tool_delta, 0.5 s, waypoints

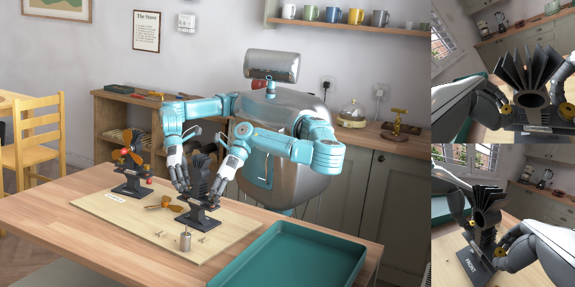R -56 580 1422, 41 91 -10, -26 1 -97, 23, tips 14 29 125, 21 67 125, 4 68 125. L 36 578 1353, -35 94 4, 12 0 99, 23, tips 16 -28 124, 21 -66 125, 4 -66 125. Base. Camera 707, 2 29 96, 100 -7 0

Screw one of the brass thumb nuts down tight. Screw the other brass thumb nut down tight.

R500500502489500522483t502511497i500492498m500495499 L499500502492499523479t501482495i499512497m500507498 B500500500
